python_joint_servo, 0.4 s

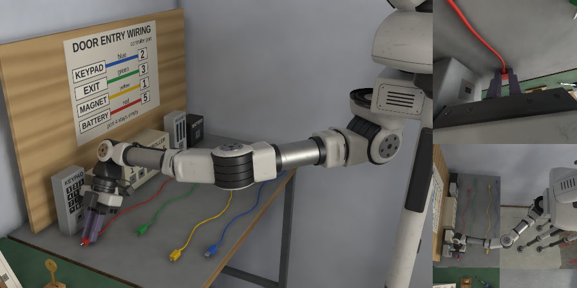R joints -54 88 99 61 -62 -85 -98, 840 375 16, 1 51 -86, -100 5 1, 15. Torso joints 658. Base. Camera 84 1038 692, 45 -80 -40, -87 -49 0
arm.servo_j([-0.943, 1.535, 1.724, 1.068, -1.082, -1.491, -1.708])
arm.gripper.move(0.015)
torso.move(0.658)
base.move(0.000, 0.000, 0.000)

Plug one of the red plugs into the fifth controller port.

arm.servo_j([-0.993, 1.570, 1.696, 1.199, -1.087, -1.530, -1.707])
arm.gripper.move(0.000)
